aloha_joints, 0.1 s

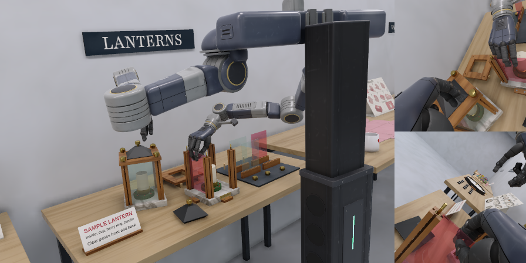R joints 8 50 -64 59 99 -68 -80, 446 118 177, -10 33 -94, -31 89 34, 0, tips 20 56 113, 22 66 127, 4 63 125, -10 40 66, -22 39 60. L joints 94 81 -84 109 96 -63 -19, 412 341 325, 0 -1 -100, -85 52 0, 62, tips 15 -8 125, 24 -85 125, 6 -85 126, -10 -40 66, -21 -39 60. Torso joints 694. Base. Camera -669 716 591, 86 -46 -23, -49 -87 -8
[1.648, 1.418, -1.465, 1.909, 1.670, -1.103, -0.336, 0.65, 0.015, -0.008, 0.125, 0.024, -0.085, 0.125, 0.006, -0.085, 0.126, -0.010, -0.040, 0.066, -0.021, -0.039, 0.060, 0.143, 0.874, -1.124, 1.024, 1.735, -1.194, -1.401, 0.00, 0.020, 0.056, 0.113, 0.022, 0.066, 0.127, 0.004, 0.063, 0.125, -0.010, 0.040, 0.066, -0.022, 0.039, 0.060, 0.694, 0.000, 0.000, 0.000]

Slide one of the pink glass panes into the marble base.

[1.649, 1.418, -1.466, 1.909, 1.670, -1.103, -0.337, 0.65, 0.015, -0.007, 0.125, 0.024, -0.085, 0.125, 0.006, -0.085, 0.126, -0.010, -0.040, 0.066, -0.021, -0.039, 0.059, 0.135, 0.862, -1.121, 1.004, 1.733, -1.187, -1.423, 0.00, 0.021, 0.068, 0.104, 0.021, 0.057, 0.124, 0.003, 0.057, 0.123, -0.010, 0.040, 0.066, -0.021, 0.039, 0.059, 0.694, 0.000, 0.000, 0.000]
